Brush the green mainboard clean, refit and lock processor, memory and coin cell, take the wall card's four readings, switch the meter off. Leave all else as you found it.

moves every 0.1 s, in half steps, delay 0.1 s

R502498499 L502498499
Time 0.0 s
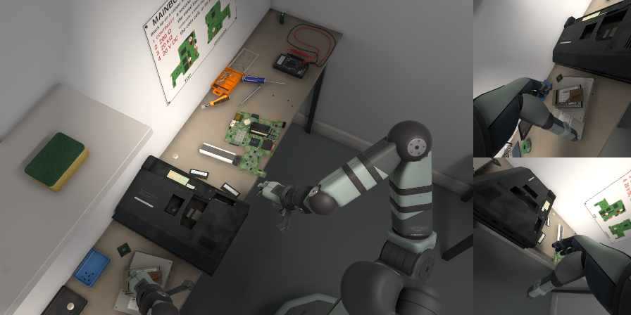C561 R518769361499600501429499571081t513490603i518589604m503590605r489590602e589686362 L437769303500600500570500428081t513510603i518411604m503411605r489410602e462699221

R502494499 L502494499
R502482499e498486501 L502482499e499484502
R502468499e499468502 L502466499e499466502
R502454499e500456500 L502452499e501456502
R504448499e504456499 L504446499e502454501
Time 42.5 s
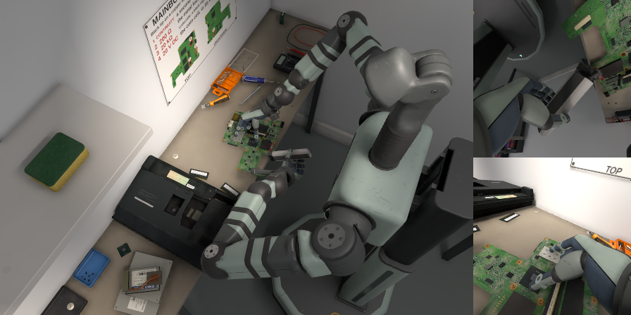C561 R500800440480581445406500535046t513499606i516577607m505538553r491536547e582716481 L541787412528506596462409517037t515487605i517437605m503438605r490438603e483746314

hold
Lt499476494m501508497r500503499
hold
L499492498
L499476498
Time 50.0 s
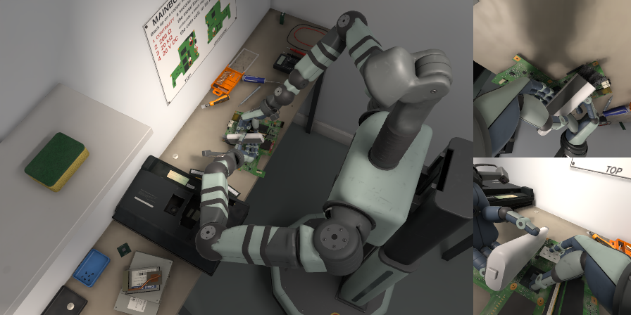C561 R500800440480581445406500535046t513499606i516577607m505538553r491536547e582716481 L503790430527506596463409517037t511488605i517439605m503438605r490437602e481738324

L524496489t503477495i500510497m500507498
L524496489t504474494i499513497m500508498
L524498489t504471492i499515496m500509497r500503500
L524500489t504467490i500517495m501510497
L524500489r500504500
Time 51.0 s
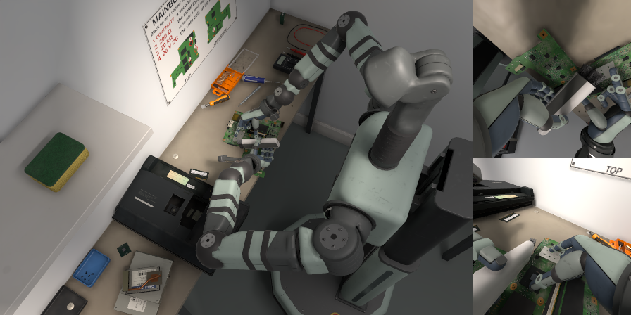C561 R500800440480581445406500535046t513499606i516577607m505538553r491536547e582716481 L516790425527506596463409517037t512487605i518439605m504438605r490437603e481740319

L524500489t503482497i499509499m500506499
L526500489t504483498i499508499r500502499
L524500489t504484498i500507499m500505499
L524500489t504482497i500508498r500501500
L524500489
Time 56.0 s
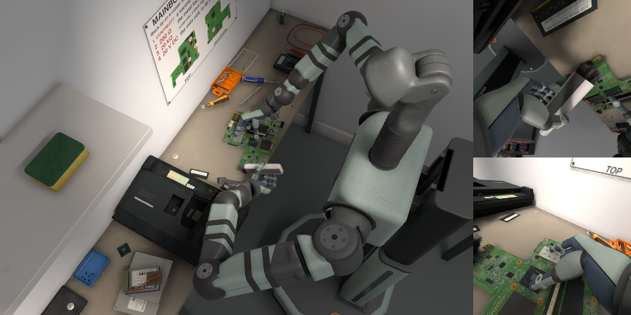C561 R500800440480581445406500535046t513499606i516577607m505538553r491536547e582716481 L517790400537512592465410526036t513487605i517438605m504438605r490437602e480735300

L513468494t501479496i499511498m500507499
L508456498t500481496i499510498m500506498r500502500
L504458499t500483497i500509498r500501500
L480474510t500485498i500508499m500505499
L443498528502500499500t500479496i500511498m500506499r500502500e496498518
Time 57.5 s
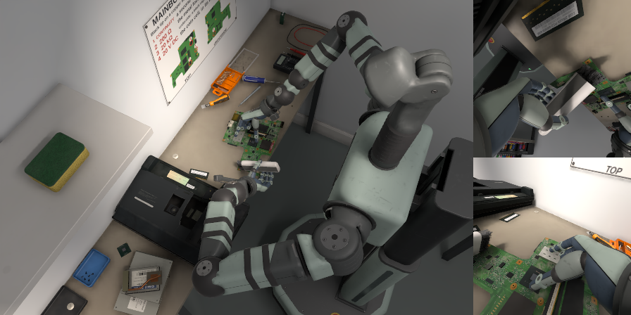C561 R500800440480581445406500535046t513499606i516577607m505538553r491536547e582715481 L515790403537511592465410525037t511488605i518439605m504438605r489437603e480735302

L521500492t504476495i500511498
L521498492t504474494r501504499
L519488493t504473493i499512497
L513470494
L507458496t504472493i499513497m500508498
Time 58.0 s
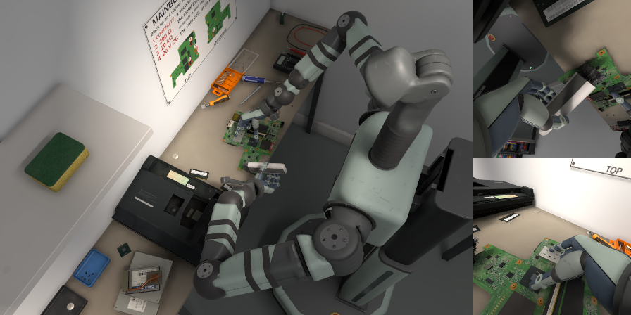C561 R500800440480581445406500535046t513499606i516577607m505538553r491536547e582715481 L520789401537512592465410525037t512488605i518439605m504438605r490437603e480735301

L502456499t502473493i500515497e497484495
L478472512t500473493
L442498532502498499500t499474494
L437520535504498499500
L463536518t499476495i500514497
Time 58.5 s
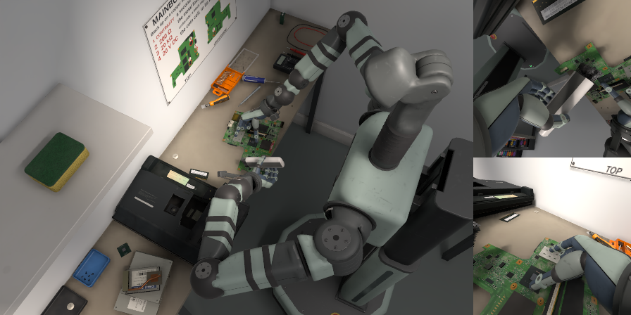C561 R500800440480581445406500535046t513499606i516577607m505538553r491536547e581716481 L515782403537511592465410525037t515487605i517438606m504438605r490438602e479731301

L494540502t499478495i500512497m500507498r500502500
L509532495500500500500t499480496i500511497m500506498
L515520494t499481497i499510498
L519508493t501479496i499510498
L517502493t503474494i499512497m500507498r500504499
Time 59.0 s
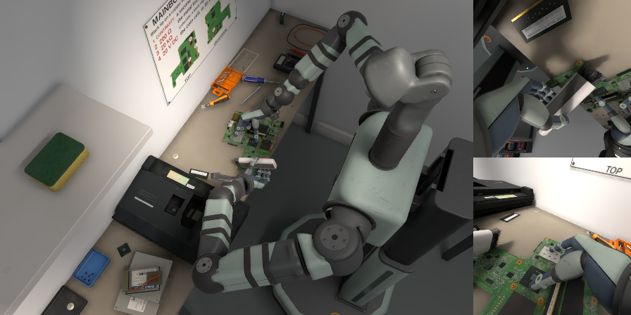C561 R500800440480581445406500535046t513499606i516577607m505538553r491536547e582716481 L512790405537510593464410524037t512488605i518439605m504438605r490437603e480735304

Lt504472493i500513497m500508498
Lt504471493
Lt505471492
Lt505472493
L505500497
L513500494t505474494i499512497
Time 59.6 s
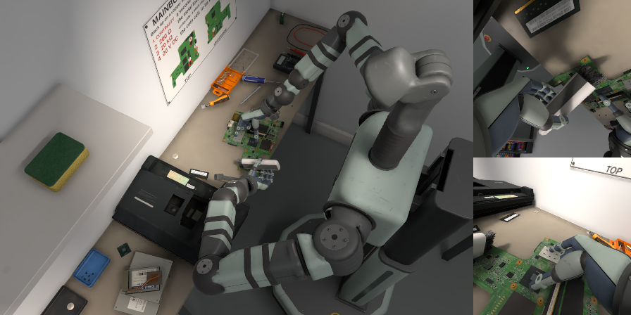C561 R500800440480581445406500535046t513499606i516577607m505538553r491536547e582716481 L514790405537510593465410524037t511487605i518439605m504438605r490437603e480736303

L520500490
L522500490t504476495i499511498m500507499r500503499
L525500491t504477495i500510498
L525500491m500506498e505512495
L523500492t505479496r500502500
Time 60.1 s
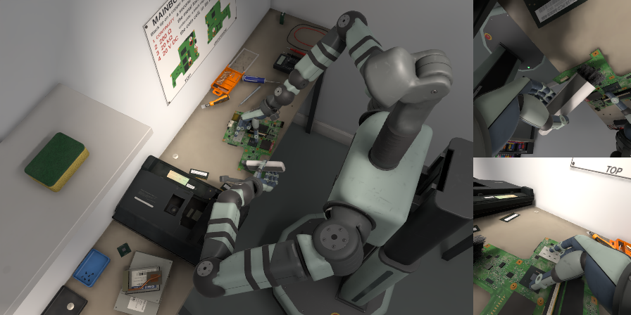C561 R500800440480581445406500535046t513499606i516577607m505538553r491536547e582716481 L519790403537510593465409524037t512488605i518439605m504438606r490437602e480736302

L523500492t505480496i499509498
L523500492t505479496
L523500492t506477495i499510498r500503499
L519490493t505473494i499512497m499507498r500504499
L515470494t505472493i500513497m499508498
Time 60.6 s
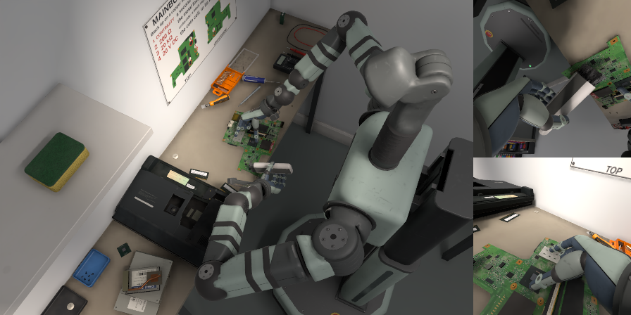C561 R500800440480581445406500535046t513499606i516577607m505538553r491536547e582716481 L525790401536510593465409524037t512488605i517439605m504438605r490437603e481738301

L507458496t504471493i500514497
L502456499t502472493
L486468508t500474493
L458484520t499476494
L439500529501500498500t499478495i500514497m501507498r500502500
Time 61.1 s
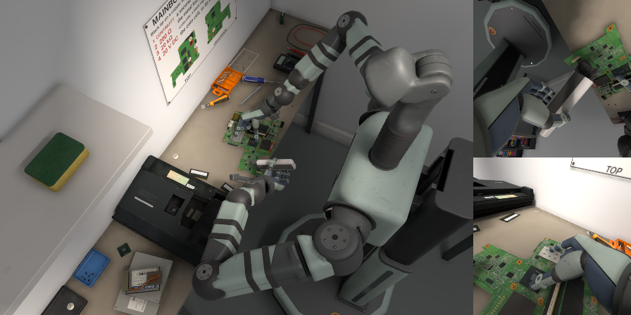C561 R500800440480581445406500535046t513499606i516577607m505538553r491536547e582716481 L526781400536510593464410524036t516486605i517437605m503438605r490438602e480733300

L432510531t498479495i500513497e498504517
L447524525502498499500e500512516
L476538511t498480495e503518512
L498540501t498478495e504520507
L507532496t499476494i499513497e505518503
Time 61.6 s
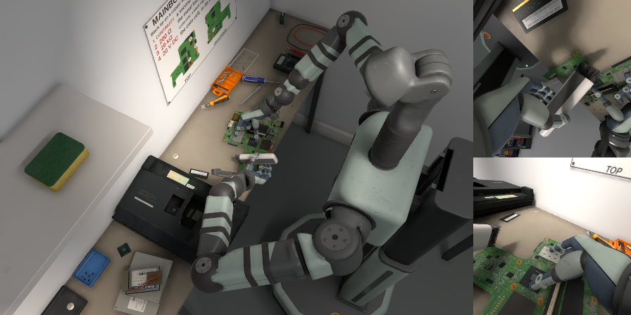C561 R500800440480581445406500535046t513499606i516577607m505538553r491536547e582716481 L513785407536509593463410523037t515487605i518438605m504438605r489438602e479734304

L513518494t500472493i499515497m500508498r500503499
L520508490t502471492i500515496
L524504489t504471492
L527500491t504472493i500514497
L525500491500500500500t504474494i499512497r500504499
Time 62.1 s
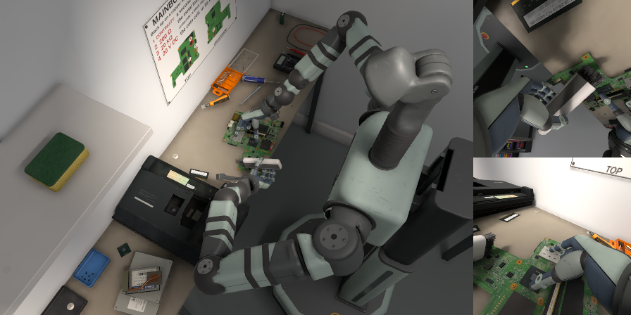C561 R500800440480581445406500535046t513499606i516577607m505538553r491536547e582715481 L516790405536509593464410522037t511487605i518439605m504438605r489437602e480737303

L525500491t505475494
L524500489t505477495i499511498m500507498r500503500
L526500489t505478496i500510498
L526500489t504479496i500509498m500506498
L525500491t505479496
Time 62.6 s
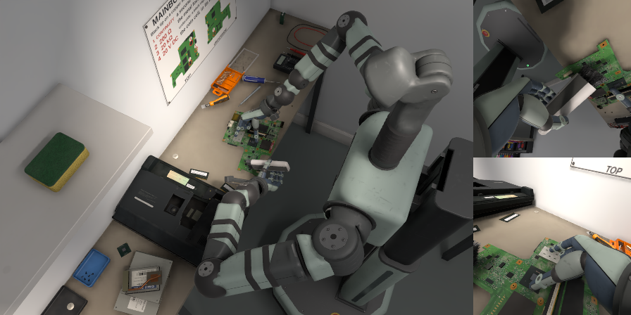C561 R500800440480581445406500535046t513499606i516577607m505538553r491536547e581715481 L523790403536509593464409522037t511488605i518439605m504438605r489437603e481738302

L521490492
L515470494t504476495i499510498
L507456496t504473493i499513497m500508498r500504499
L504456499t502469491i499516496m500509498r501504499e495482497
L487468506t501469491i500518496e496486501
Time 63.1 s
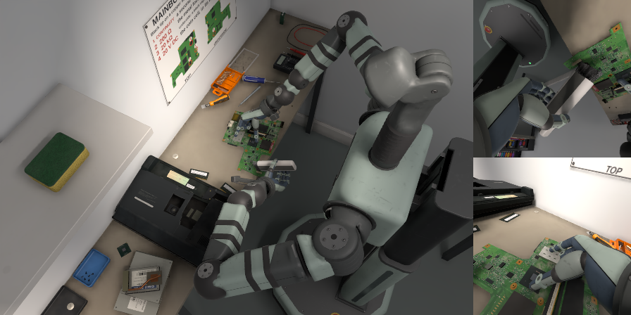C561 R500800440480581445406500535046t513499606i516577607m505538553r491536547e581715481 L527785401536509593464410523037t515487605i517438605m503438605r489438602e480736301

L461484517e495488505
L440500524t499472492i500517496
L434512526t499475494i500515496m500508498r500503500
L449524520t498480496i500512497m500506498r500502500
L477536508t497483497i500510498
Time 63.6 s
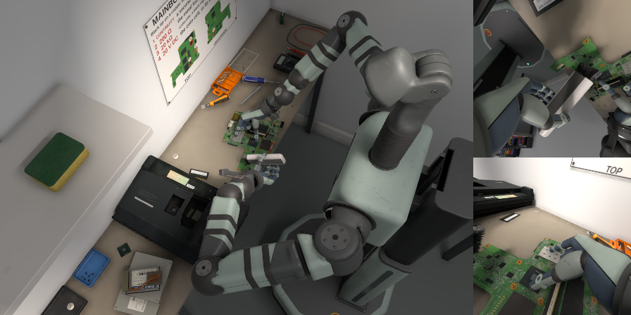C561 R500800440480581445406500535046t513499606i516577607m505538553r491536547e582716481 L517782406536509593463410523036t515486605i517438606m503438605r490438602e479733303

L498540501t497486498i500509499m501505499
L508530498i500508499m501504499
L513520494t499480496i500510498m500505499
L518508491t501477495m500506498
L522500490
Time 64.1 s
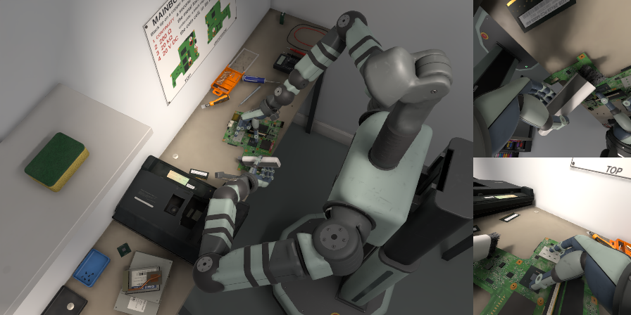C561 R500800440480581445406500535046t513499606i516577607m505538553r491536547e582716481 L515790407536509593464410522038t511488605i517439606m504438605r490437603e480737304

L523498492t504478496
L519498493t504477495i500511497m500507498r500504499
Lt504475494i500512497
Lt504474494
Lt504472493i499513497m500508498
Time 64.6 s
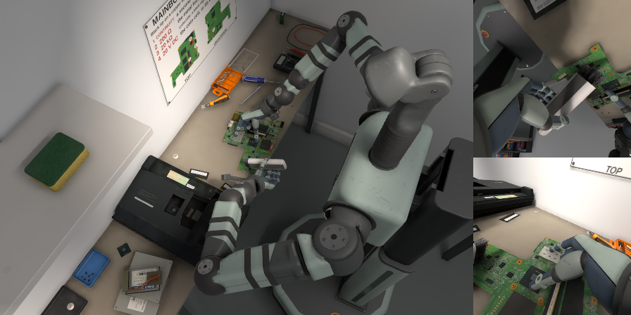C561 R500800440480581445406500535046t513499606i516577607m505538553r491536547e582716481 L520790405536509593464409522037t512488605i518439605m504438605r490437603e480737303

hold
L506500498
L515500494t504473493
L521500492t504474494i500512497
L522502490
L524504489t504475494m500507498r500503499
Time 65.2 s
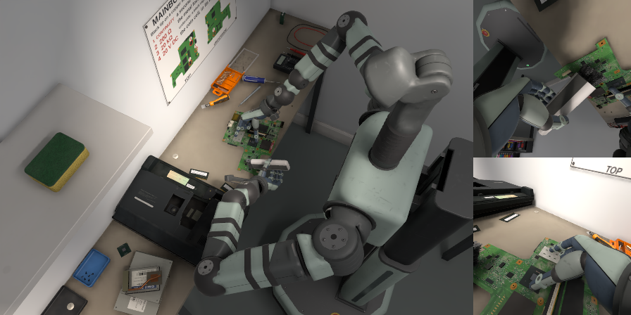C561 R500800440480581445406500535046t513499606i516577607m505538553r491536547e582716481 L523789404536509593464409522037t511488605i517439605m504438605r490437602e480738303

L523502492t504476495i500511498
L519490493t505477495i499510498m500506498e503506495
L513470494
L507456496t504478496r500502500
L502454499t501476494i500512497
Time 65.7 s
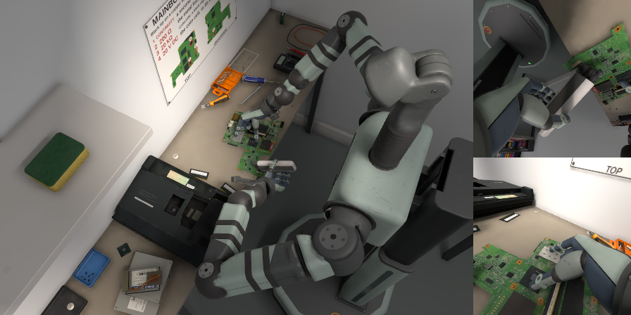C561 R500800440480581445406500535046t513499606i516577607m505538553r491536547e582716481 L527786402536509593464410523037t515487605i517438605m503438605r489438602e481738301

L487466512502500499500t500473493i500515496m500508498r500502500
L459486532503498497500t499472493
L438502546505498497500t499471492i500517496m500509498r500503499
L430512550506498498500
L446524539t500472492i500516496
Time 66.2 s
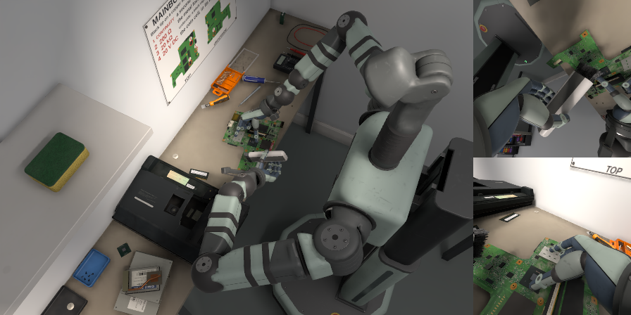C561 R500800440480581445406500535046t513499606i516577607m505538553r491536547e581716481 L518781409535506593462410520036t515486605i517438605m503438605r489438602e479734304

L474536519502498499500t499474494i500515497m501508498e506524513
L496540501t499475494i500514497r500502500
L507532494t498477494m501507498
L513520494t498479495i500512497
L519510493t501481496i500510498m500506498r501502500
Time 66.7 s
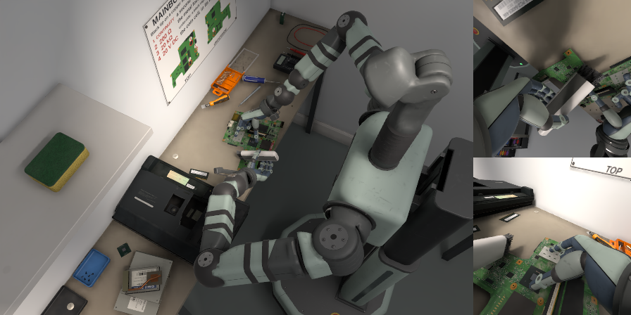C561 R500800440480581445406500535046t513499606i516577607m505538553r491536547e582716481 L514789412534504594461410518037t511487605i517438605m504438605r489437602e480738308

L525502491t503481497i500508499
L524498489500500500500t504478496i500509498
L524498489t504475494i500511497m500507498r500504499
L524500489t504474494i500512497
L521490492t505472493i500513497m500508498
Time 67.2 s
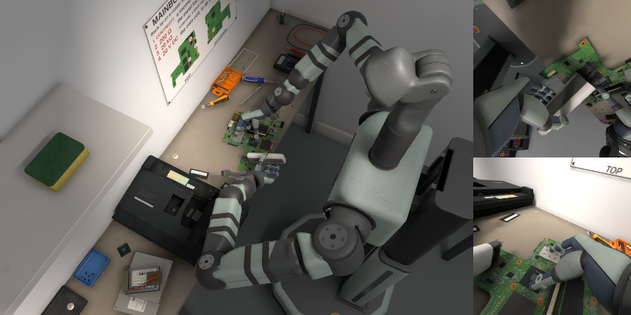C561 R500800440480581445406500535046t513499606i516577607m505538553r491536547e582716481 L520790410534504594462409518037t511488604i518439605m504438605r490437602e481740307

L513470494t505468491i499515496m500509497
L508456498
L504456499
L482472509t502471492
L447496527502500499500t501472493m500509498
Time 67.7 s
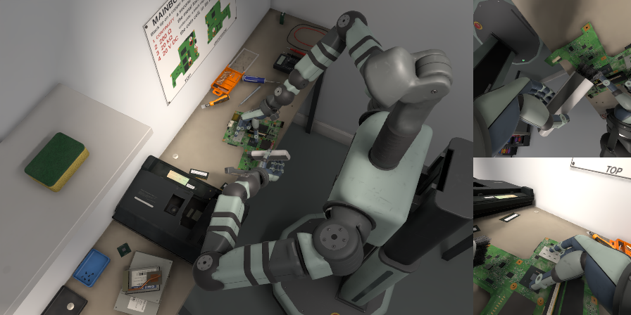C561 R500800440480581445406500535046t513499606i516577607m505538553r491536547e582716481 L522782409534505594462409518036t514487605i517438605m503438605r490438602e480736306

L442520530t500474493i500515496m500508498e501510520
L469538517502500499500t500476494i501514497e506524513
L496540501t500478495i501513497m501507498r500502500
L507532496t499479496i500512498
L513518494t499480496i500511498m501506499
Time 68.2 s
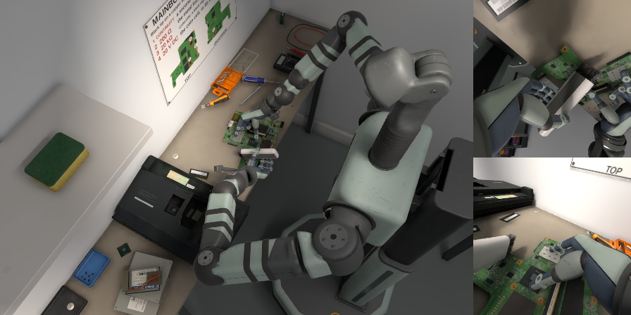C561 R500800440480581445406500535046t513499606i516577607m505538553r491536547e582716481 L514788414534503594461409517037t513487605i518438605m503438605r490438602e480738309

L519508493t501480496
L522502490t503479496i500509498
L524500489
L524498489t504476495i499511498
L525498491t504475495m500507498
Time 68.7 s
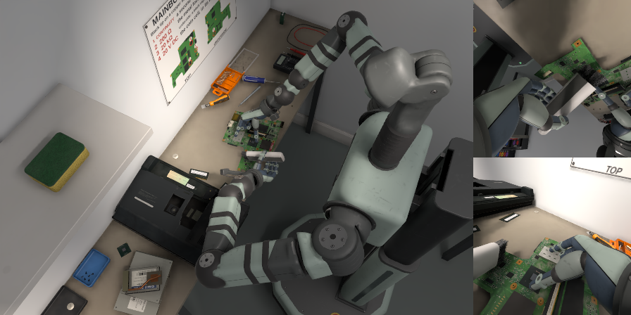C561 R500800440480581445406500535046t513499606i516577607m505538553r491536547e582716481 L519790412534503594462409517037t511488605i518439605m504438605r490437603e481740308

L521488492i499511497
L515472494t504476495
L507458496
L502456499
L500468500t501474494i500514497m500508498r500504499
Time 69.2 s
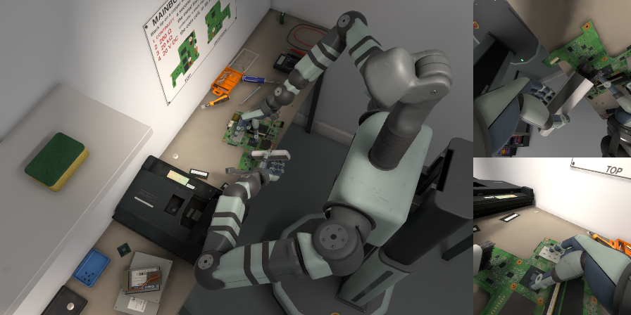C561 R500800440480581445406500535046t513499606i516577607m505538553r491536547e582716481 L523784410534503594461409517037t514487605i517438605m504438605r489438602e480738307

L500484500t501472492i500516496m500509497
Lt501471492
Lt501472492
hold
R506498500t500531500i499472499m500500501 Lt500473493i500515497m500508498
R509476504t502552492i501451490r500500501 Lt499475494
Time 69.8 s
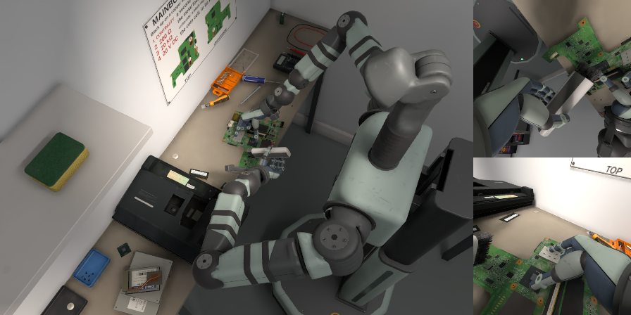C561 R500800440480581445406500535046t513499606i516577607m505538553r491536547e582716481 L523781411534503594461409517036t515487605i518438605m504438605r489438602e479736306

R519462518494504502500t504558487i502445485 Lt499476494i500514497r500503500
R536466540488508509500r500500499 Lt499478495i499512497m500507498r500502500
R551482561485510512500m500500499r500500499 Lt499481496i499511498m500506498
R557490567483510513500t506556486 Lt499483497i500510498
R552494565483510513500 Li500509498m500505499
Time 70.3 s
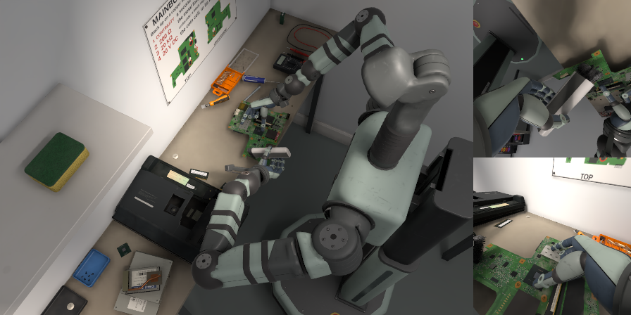C561 R509794450472575440408498540043t509504606i515583606m505538553r491536547e596714483 L523781411534503594461409517037t513487605i517438605m503438605r489438603e479736306

R546496554484510510500 Lt499479496i500511498m500506499
R533496539489506507500 Lt500474494i500513497m500507498r501503499
R517498518495504503500 Lt500472492i500515496m500509497r501504499
L491498505t501472493
R499498496500500500500 L472498520500498500500t500473493r500503499
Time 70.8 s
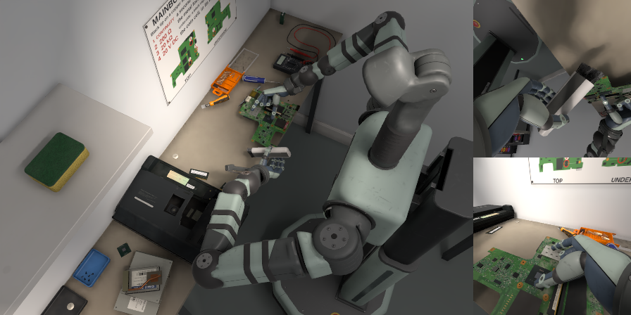C561 R517793460463567435411496546043t507505606i515584606m505538553r491536547e610718482 L523781411534503594461409517037t513487605i518438605m503438605r490438602e480736306

L457496534m501508498
L452496538502498499500t500474493i499514497e498498530
L451496540t500475494i499513497e500500529
L450496538
L450494538t500476494i500513497m500507498r500502500
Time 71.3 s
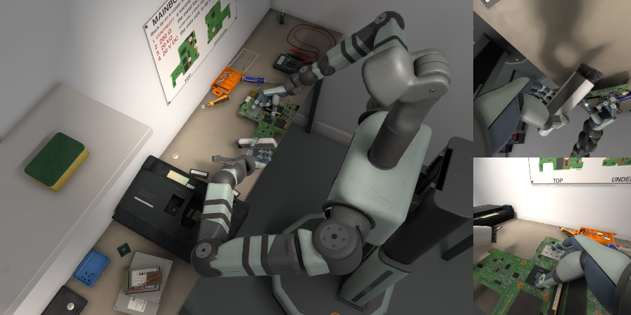C561 R517793460464567435411496546043t507505606i515584606m505538553r491536547e610718482 L511780421533503594461409516037t513487605i517438605m504438605r490438602e479735313

L450496538502498501500
L452496538t500477495i500512497
L454496535500498500500
L465496526500498500500
L482498511
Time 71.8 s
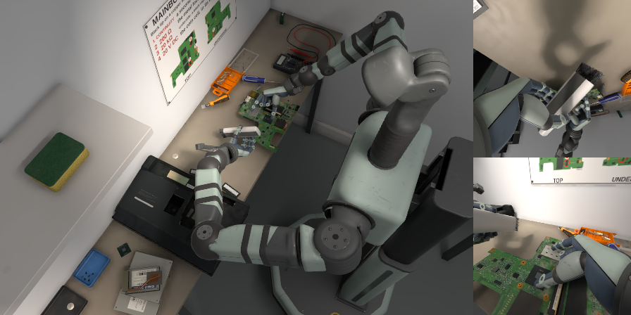C561 R517793460464567435411496546043t507505606i515584606m505538553r491536547e610717482 L498779431532502595461409515037t513487605i517438605m504438605r489437602e479732323

Lt500475494i500514497m500508498r500503499
hold
Lt500474493
R502498499
hold
L503496497
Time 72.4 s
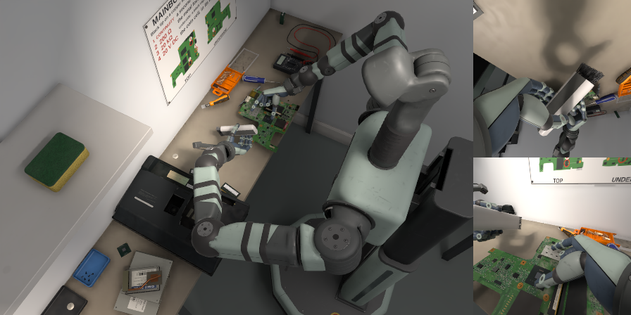C561 R517793460464567435411496546043t507505606i515584606m505538553r491536547e610717482 L497779432531502595461409515037t513487605i518438605m503438605r489437602e479732324

hold
Lt500475494
hold
hold
L501474498t500477495i500513497
L501450498
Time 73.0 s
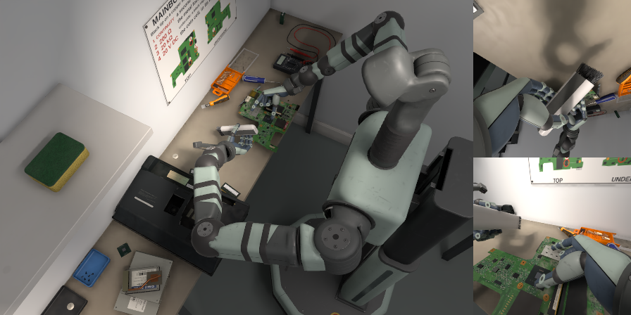C561 R517793460464567435411496546043t507505606i515584606m505538553r491536547e610717482 L497779432531502595461409515037t513487605i518438605m503437605r489437602e479732324

L501438498
R500496494 L503444497
R491498484500498500500 L501464498
R482500472501496498500 L501486496t501475494
R476500465501496496500
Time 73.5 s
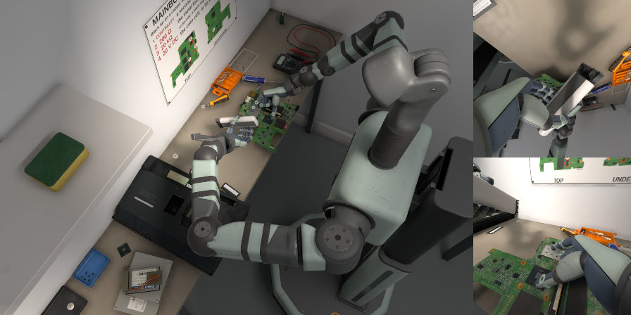C561 R516793459464567435411496545043t507506606i515584606m505538553r491536547e609717482 L498767432531502595461409515037t513487605i518438605m503438605r489437602e478725323

R476500463500496494500 L499498498t501474494i499514497
R478500463499496496500e463500502 Lt501473493i499515497m500509498
R478500463499496496500e461504500
R478500463501496496500e461500500
R476500465501496496500e458500499 Lt501474494i500514497
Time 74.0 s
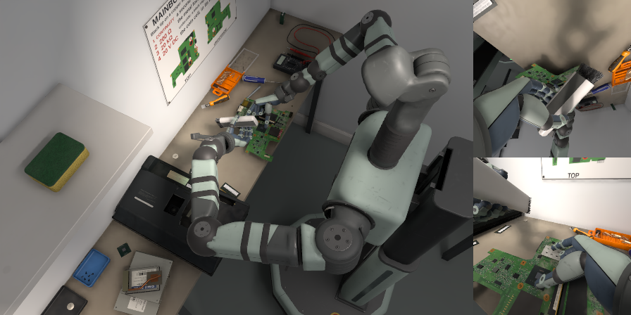C561 R510794450469568433409500542043t506506606i516584606m505538553r491536547e600717483 L497766432532502595461409515037t513487605i517438605m503438605r489437602e478725323

R478502464501496496500e460500498 Lt500476495m501508498
R481502468503496495500 Lt500477495i500513497r501502500
R484504471502498493500 Lt500479496i500512498m500507498
R487506476504500493500 Lt500480496i500511498
R490508480507500494500 Lr500502500
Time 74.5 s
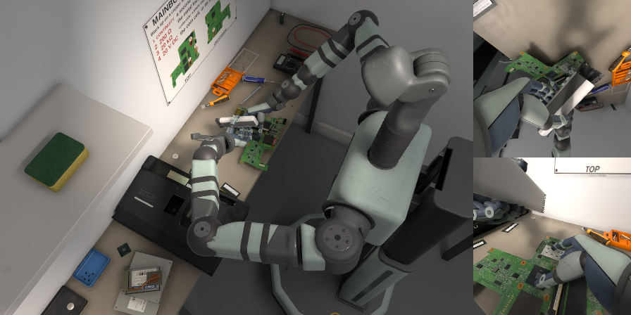C561 R504796441475570433408504539043t506506606i516584606m505538553r491536547e590716482 L497767432531502595461409515037t513487605i517438605m504438605r490437602e478725323

R493508483507498494500 Lt500481496i500510498
R497510490507500494500
R499510496505500497500 Lt500480496i500511498
R501506498504500499500 Lt500478495i500512497
Lt500476495i500513497m501508498r500503500
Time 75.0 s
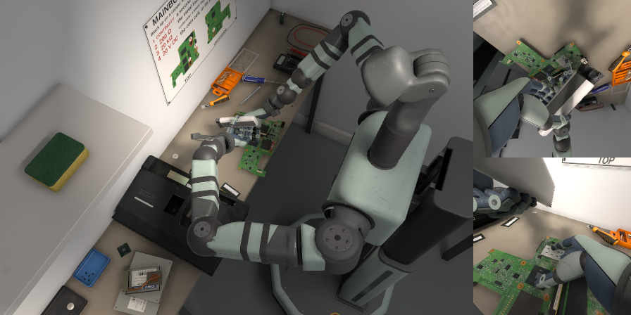C561 R502799439479575437408507539043t506506606i516584606m505538553r491536547e584716482 L497767432532502595461409515037t513487605i518438606m503438605r490437602e478725323

hold
R501498498 Lt501475494
Rt509552486i502439487 Lt501476494r500504499
Rt507538495i500453496m500500502r500499502
Rt506508501i499482503m500500505r500498505
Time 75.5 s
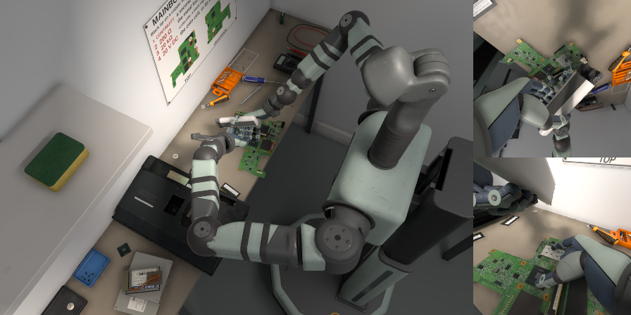C561 R502799439479575437408507539043t507506606i516584606m505538553r491536547e584716481 L497767432532502595461409515037t513487605i518438605m504438605r490437603e478725323

Rt506487498i498502499m500499509r500499505
R501500498t506485497i498506498r500499505
Ri497512496r500500505
Rt500492498i497511496m500500502
Ri498508497r500500502
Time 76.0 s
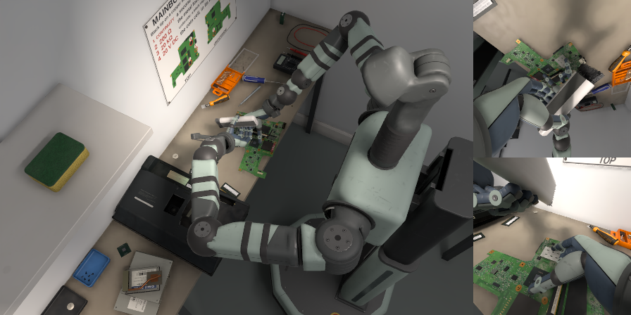C561 R502799438479575437408506539056t513492604i514585605m505537562r491534554e584716481 L497766432532502595461409515037t513487605i518438605m504438605r489438602e478725323

Ri498507497
hold
R501498498t500501500
R501496498i498501499
R501492498i499500500
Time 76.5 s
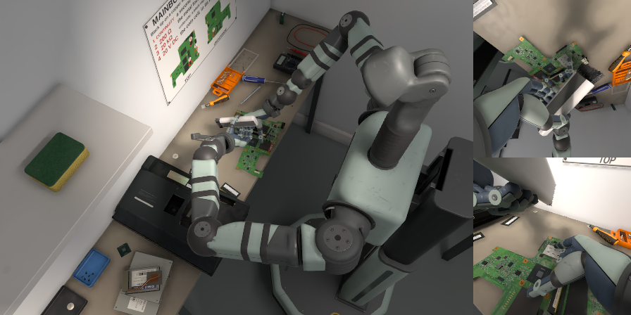C561 R502799438479575438408506539062t512490603i512592603m505537562r491534556e584716481 L497767432532502595461409515037t513487605i518438605m504438605r489438602e478725323

R501482498
R501472498i500499500
R499466498i501498501
R499468498
R499478498i501498501
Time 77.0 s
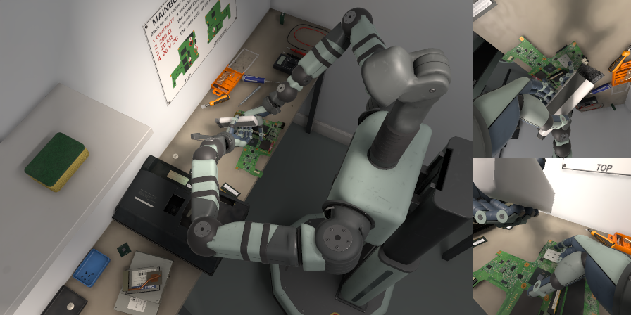C561 R502794438479575438408507539060t512491603i512590603m505537562r491534556e586713482 L497767432532502595461409515037t513487605i518438605m504438605r489438602e478725323

R501492498
hold
hold
R513494524t500506501i500499500
R528492550499502502500t500509501i500496501
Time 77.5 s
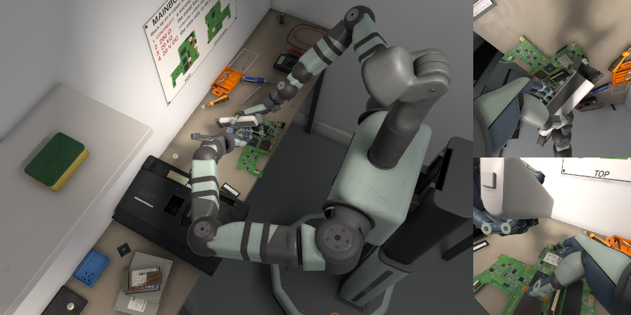C561 R502792439479575437408507539059t512491603i512588604m505537562r491534556e587712482 L497767432531502595461409515037t513487605i518438605m504438605r489438602e478725323

R548500570497508511500i500493501
R561510573493514519500t500506500i500493501
R566514569493518519500t500503500i500494500
R557512559493516519500t500506501i500495501 L501502498
R534508532497510511500t501518500i501483501m500500498r500500498 L499516498500502500500
